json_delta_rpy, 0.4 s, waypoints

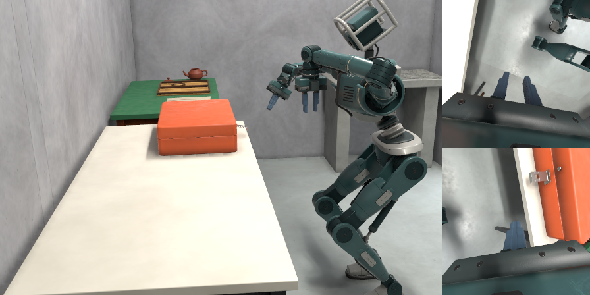R 415 -252 98, 53 34 -78, 82 1 57, 0. L 337 253 208, 0 0 -100, -98 -18 0, 30. Base. Camera 789 2173 688, -5 -95 -31, -100 7 -3

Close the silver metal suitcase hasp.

{"right": {"position": {"x": 79.0, "y": 120.4, "z": -43.3}, "rotation": {"roll": -12.7, "pitch": -16.8, "yaw": -2.9}}, "left": {"position": {"x": 0.3, "y": 0.0, "z": -0.1}}, "base": {"forward": 0.1, "left": 0.0, "turn_left": 0.0}}
